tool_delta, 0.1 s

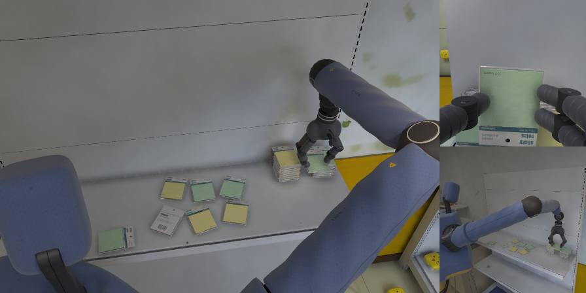R 331 942 966, -1 100 -1, -100 -1 -10, 52, tips 0 -38 176, 15 37 178, -15 37 178. Base. Camera 1082, 0 67 74, 100 1 0

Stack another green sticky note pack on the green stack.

R465470513501499501485t500509498i500493498m500493499 B500500500
